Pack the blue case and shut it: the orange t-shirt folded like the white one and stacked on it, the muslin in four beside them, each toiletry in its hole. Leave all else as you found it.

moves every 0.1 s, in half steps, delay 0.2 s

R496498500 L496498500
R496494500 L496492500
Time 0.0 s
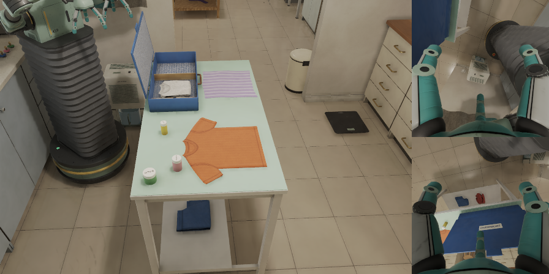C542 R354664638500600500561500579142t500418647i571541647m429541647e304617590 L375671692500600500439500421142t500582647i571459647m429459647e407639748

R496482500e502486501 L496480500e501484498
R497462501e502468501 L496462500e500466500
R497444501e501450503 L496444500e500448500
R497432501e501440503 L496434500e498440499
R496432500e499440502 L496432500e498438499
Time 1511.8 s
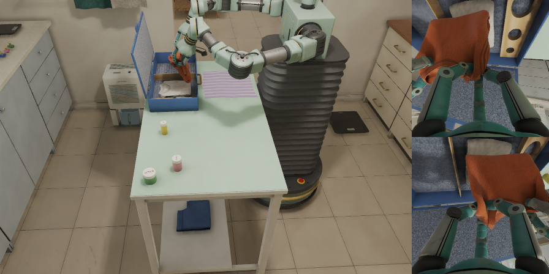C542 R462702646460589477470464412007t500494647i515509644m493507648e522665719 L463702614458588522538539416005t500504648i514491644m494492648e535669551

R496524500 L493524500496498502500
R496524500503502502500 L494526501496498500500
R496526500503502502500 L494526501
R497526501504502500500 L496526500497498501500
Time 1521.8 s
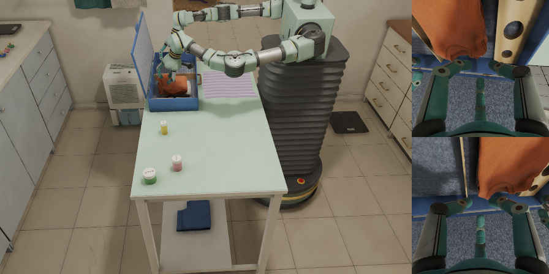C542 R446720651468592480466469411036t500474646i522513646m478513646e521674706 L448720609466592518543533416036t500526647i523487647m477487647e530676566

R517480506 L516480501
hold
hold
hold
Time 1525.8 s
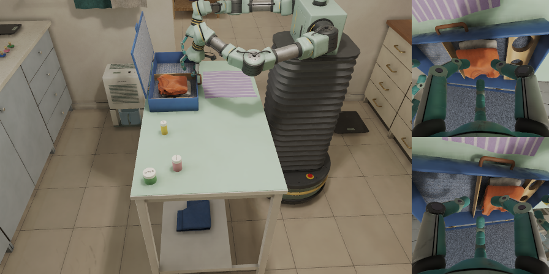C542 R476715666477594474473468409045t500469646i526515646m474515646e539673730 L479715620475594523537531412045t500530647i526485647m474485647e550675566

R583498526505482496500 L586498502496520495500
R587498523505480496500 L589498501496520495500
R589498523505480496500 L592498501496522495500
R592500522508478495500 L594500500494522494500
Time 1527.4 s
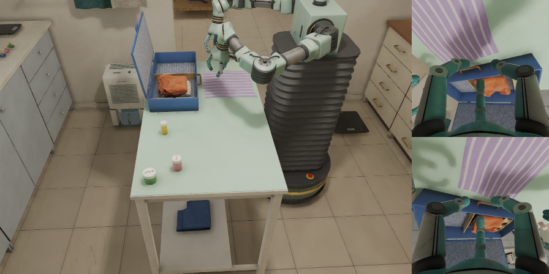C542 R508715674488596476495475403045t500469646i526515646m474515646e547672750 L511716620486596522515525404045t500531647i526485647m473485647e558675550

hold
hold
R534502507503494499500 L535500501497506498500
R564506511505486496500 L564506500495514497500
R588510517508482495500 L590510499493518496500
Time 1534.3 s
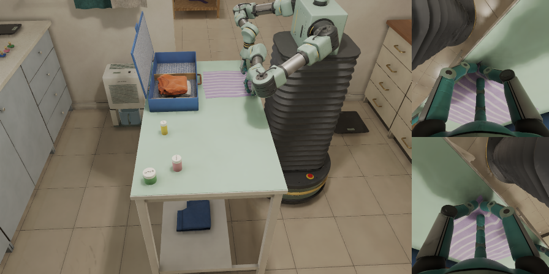C542 R557751681500600500531500405015t500487647i506504647m478513647e551691751 L560751622500600500479500402013t500505646i512493646m479488645e562694553

Ri495497499 Lt500494497i492505496
Rt500504498i496498497m504497498
Rt500508497i492496495m509494497 Lt500494497m502502499
Rt500509496i490495494m511493496
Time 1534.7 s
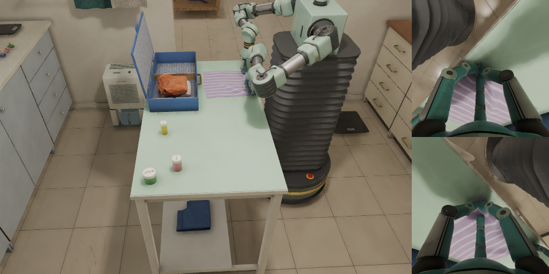C542 R557751681500600500531500405013t500487647i504502647m478513647e551691751 L560751622500600500479500402007t500504645i511493645m486491644e562694553

Ri492495495
Rt500507497i493494495 L503498499
Lt500494497
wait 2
Li491506496m502502499
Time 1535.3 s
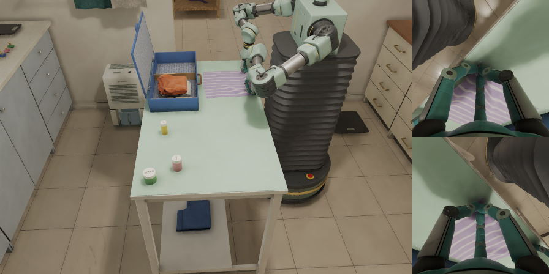C542 R556751681500600500531500405003t500491646i500502645m485509645e551691751 L560751622500600500479500402006t500503645i511492645m486491644e562694553

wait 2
R503496499 L503496499t500493497
R502492501 L501492498
R502486501 L500486500m502502499
R500480500i493493495 L500480500i491507495m502501499
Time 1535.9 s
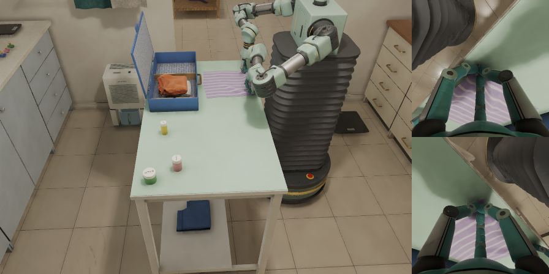C542 R557751681500600500531500405003t500491646i500502645m485509645e551691751 L560751622500600500479500402006t500503646i511492646m486492644e562694553

R498476499e496488500 L499474502
R496472500t500502500i500498501m496502502e496486500 L497472501
R496470500t500504500 L496470500
R496470500t500505500 L496470500
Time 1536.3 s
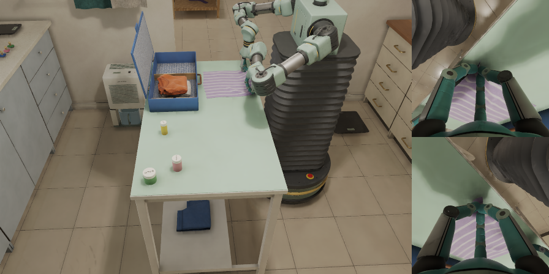C542 R556748681500600500531500405003t500491646i500502646m485509645e550689751 L560748622500600500479500402004t500503646i511492646m488493643e561692553

R496472500t500506499 L496472500
R496476500t500507499i499496499 L496476500
Rt500508499
Rt500506497i499495497m504497499
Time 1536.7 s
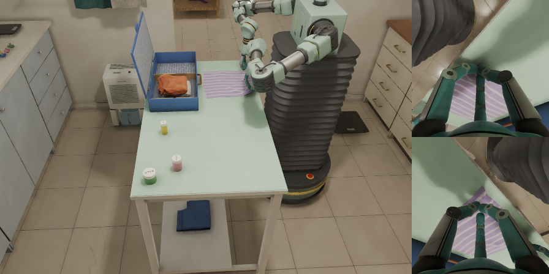C542 R555744681500600500531500405006t500492648i501504648m482511647e550686751 L559744622500600500479500402004t500503646i511492646m488493643e560688553

R500496500t500509494i494492493m510494496
Rt500510493i492490492m511493495
R503498499t500506497i498493497m503498499
Rt500504498i498496498
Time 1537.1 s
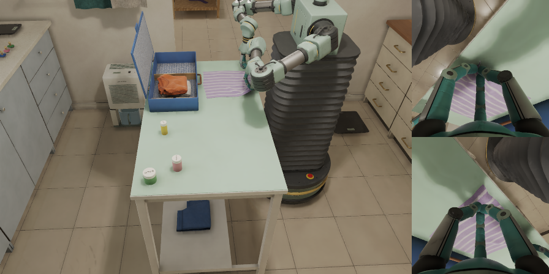C542 R555743681500600500531500405001t500495647i500506646m487507645e549684751 L558743622500600500479500402004t500503646i511492646m488493643e559686553

Rt500499499i503498499m498502501
Rt500485500i514506501m491506502
R503498499t500477500i525512501m485509502
Rt500476500i526512501m486509501
Rt500484499i518507500
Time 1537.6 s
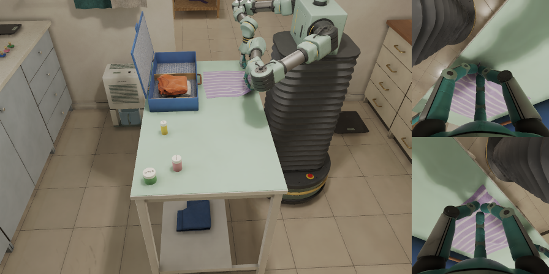C542 R555743681500600500531500405014t500486647i508508646m483510646e549684751 L558743622500600500479500402004t500503646i511492646m488493643e559686553

hold
Ri503501500m498501500
Rt500499500i501500500
Rt500501500
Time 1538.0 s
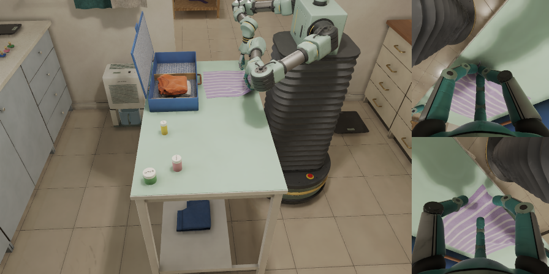C542 R555743681500600500531500405052t500466646i530518647m471517647e549684751 L558743622500600500479500402004t500503646i511492646m488493643e559686553

R502498497t500501500
hold
R503500495
R502502497
R503504495
R504506498
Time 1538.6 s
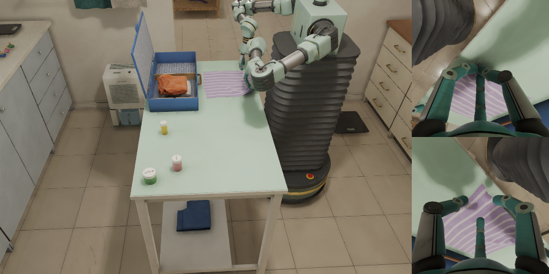C542 R555743681500600500531500405052t500466646i530517647m471517647e549684750 L558743622500600500479500402004t500503646i511492646m488493643e559686553

R504506498
R504506498
R504506498
R503510499
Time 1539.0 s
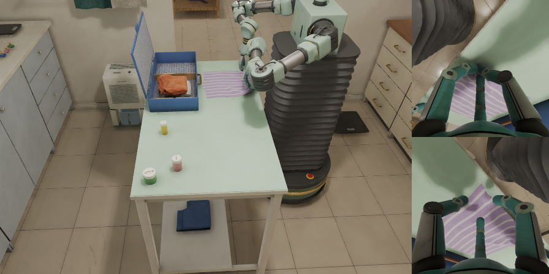C542 R555744680500600500531500405052t500466646i530517647m471517647e549685750 L558743622500600500479500402004t500503646i511492646m488493643e559686553

R503512499
R503516499
R503516499
R503516499
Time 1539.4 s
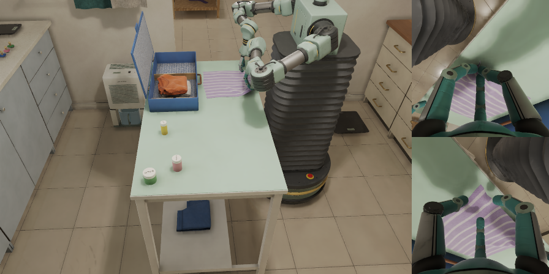C542 R555746680500600500531500405052t500466646i530517647m471517647e549687749 L558743622500600500479500402004t500503646i511492646m488493643e559686553

R500514500
R502512501
R502512501
R503510499
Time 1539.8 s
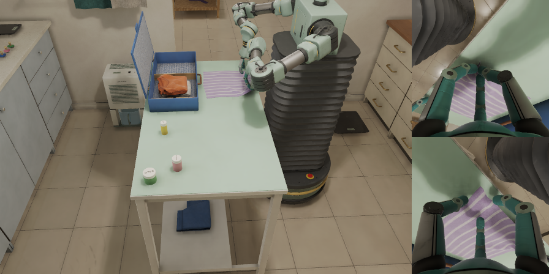C542 R555749680500600500531500405052t500466646i530517647m471517647e550689749 L558743622500600500479500402004t500503646i511492646m488493643e559686553

R503508499
R503504499
hold
hold
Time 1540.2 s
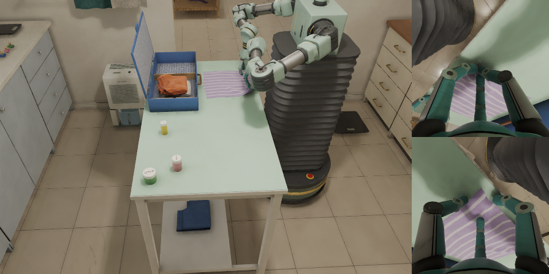C542 R555751680500600500531500405052t500466646i530517647m471517647e550691749 L558743622500600500479500402004t500503646i511492646m488493643e559686553

Rt500505500i495497500m504498500
hold
Rt500505500m505498500
Rt500505500i495497499m505498500
Rt500504500i495497500m505497500
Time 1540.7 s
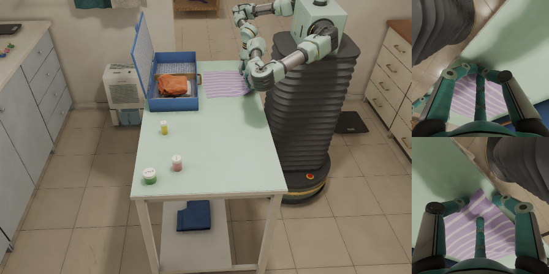C542 R555751680500600500531500405047t500470646i528516647m472516647e550691749 L558743622500600500479500402004t500503646i511492646m488493643e559686553

Rt500504500i495497500m505497500
Rt500504500i496498500m501499499
R503502502t500504500i495497500
Rt500505500i495497500
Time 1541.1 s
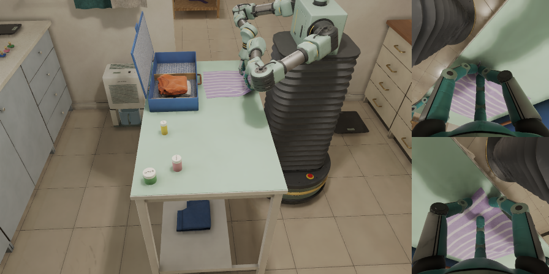C542 R555751680499600500531500405038t500475646i522513647m474515647e550691749 L558743622500600500479500402004t500503646i511492646m488493643e559686553

Rt500505500i495497500
Rt500505500i495497499
Rt500505500i494496499
Rt500501499
